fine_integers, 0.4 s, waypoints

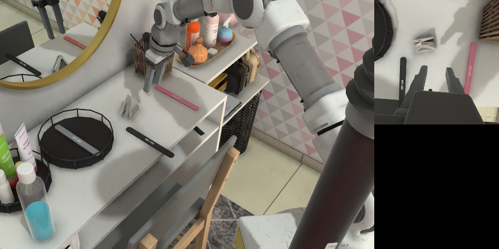R 626 277 111, 15 15 -98, 71 -71 0, 34. Camera -341 371 888, 71 -15 -69, -14 -99 7
62552,27739,11054,-28127,-11633,-3021,3382

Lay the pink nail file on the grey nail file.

67026,19607,8580,-28281,-11704,-2524,3382
